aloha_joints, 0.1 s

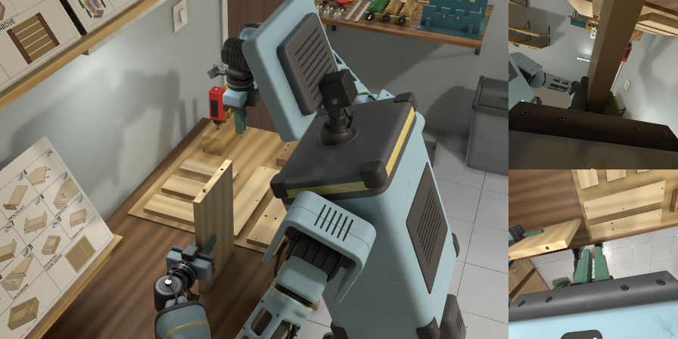R joints 139 35 -82 112 -61 103 -97, 380 -127 377, 1 -1 -100, -1 -100 1, 6. L joints 42 47 -41 113 -45 45 94, 387 72 154, -1 -100 2, 100 -1 0, 18. Torso joints 437. Base. Camera -205 1207 1281, 31 -75 -58, -92 -38 0
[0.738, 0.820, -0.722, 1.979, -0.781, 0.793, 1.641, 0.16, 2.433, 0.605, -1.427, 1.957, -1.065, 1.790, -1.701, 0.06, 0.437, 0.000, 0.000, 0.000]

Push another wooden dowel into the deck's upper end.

[0.742, 0.823, -0.726, 1.981, -0.785, 0.792, 1.647, 0.00, 2.428, 0.466, -1.423, 1.882, -1.076, 1.764, -1.641, 0.00, 0.437, 0.000, 0.000, 0.000]
